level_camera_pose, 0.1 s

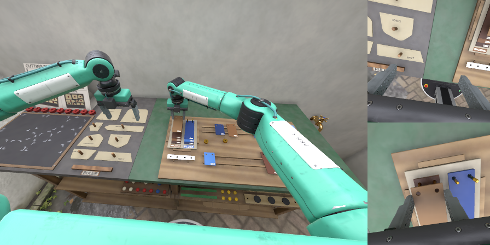R -31 549 566, 1 100 0, 100 -1 -7, 53. L -249 377 392, 0 100 0, 100 0 -7, 110. Base. Camera 1450, 0 72 69, 100 0 0
R492637391501600500600499493053 L438594348500600500600500493110 B500500500

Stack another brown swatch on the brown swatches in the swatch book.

R492638392501600500600499494042
